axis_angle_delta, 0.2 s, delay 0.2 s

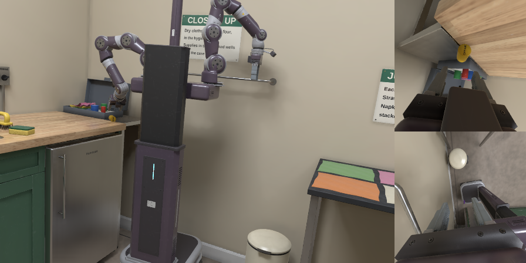R 172 -387 1274, 0 0 -100, -100 -1 0, 54. L 163 480 1000, 53 55 -65, -72 70 -1, 59. Base. Camera -1606 -665 1270, 94 30 -18, 32 -94 9

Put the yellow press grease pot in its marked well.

left position: 0.5 1.0 -2.2; rotation: 1.00 -0.02 -0.07 0.6
base: 0.0 0.0 0.0
